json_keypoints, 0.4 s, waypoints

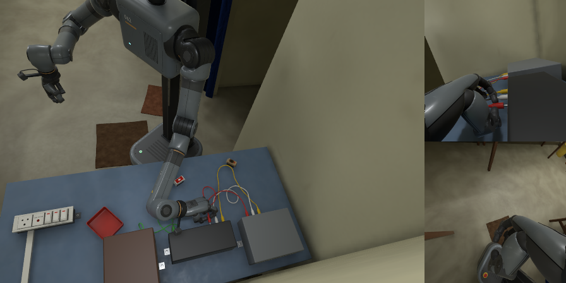R 439 -192 168, 7 56 -83, -6 -82 -56, 6, tips 17 30 108, 25 62 109, 6 44 75, -13 40 67. L 352 587 44, -20 53 -82, 91 -22 -36, 0, tips 17 -34 108, 25 -55 109, 6 -45 63, -14 -43 56. Base. Camera 659 653 1049, -50 -24 -83, -62 77 15
{"right": {"points": [430.6, -259.5, 267.4, 439.5, -181.6, 175.5, 437.8, -203.2, 160.8], "thumb": [17.3, 30.4, 107.5], "index": [25.3, 62.3, 109.0], "middle": [5.6, 43.8, 74.9], "ring": [-13.1, 40.3, 66.6]}, "left": {"points": [376.0, 523.1, 143.1, 361.2, 584.5, 40.6, 343.1, 588.9, 47.8], "thumb": [16.6, -34.4, 107.6], "index": [24.7, -55.2, 108.7], "middle": [5.6, -44.8, 63.4], "ring": [-13.6, -43.0, 56.2]}, "base": [0.0, 0.0, 0.000]}

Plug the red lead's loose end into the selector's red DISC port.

{"right": {"points": [430.4, -259.5, 267.4, 439.3, -181.7, 175.6, 437.6, -203.1, 160.9], "thumb": [17.5, 30.2, 107.5], "index": [25.3, 62.5, 109.1], "middle": [5.6, 43.3, 75.1], "ring": [-13.3, 40.4, 66.2]}, "left": {"points": [379.0, 527.2, 143.3, 364.2, 588.6, 40.8, 346.1, 593.0, 48.0], "thumb": [18.6, -41.5, 104.6], "index": [23.7, -48.0, 103.9], "middle": [5.6, -44.6, 64.1], "ring": [-13.4, -43.0, 56.2]}}
